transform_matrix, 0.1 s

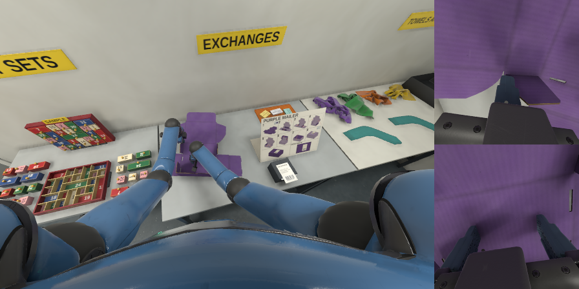R 531 71 16, 14 -1 -99, -9 -100 0, 93. L 662 189 78, 22 -2 -98, -97 9 -22, 0. Base. Camera 98 -5 873, 55 -4 -84, -7 -100 0
right matrix: 0.986 -0.091 0.140 0.531 -0.090 -0.996 -0.012 0.071 0.140 0.000 -0.990 0.016; gripper: 0.093
left matrix: -0.089 -0.971 0.220 0.662 -0.996 0.087 -0.016 0.189 -0.004 -0.221 -0.975 0.078; gripper: 0.000
base: 0.000 0.000 0.000

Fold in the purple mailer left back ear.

right matrix: 0.986 -0.092 0.139 0.530 -0.091 -0.996 -0.012 0.069 0.140 -0.001 -0.990 0.004; gripper: 0.094
left matrix: -0.088 -0.975 0.205 0.635 -0.996 0.087 -0.015 0.192 -0.003 -0.206 -0.979 0.088
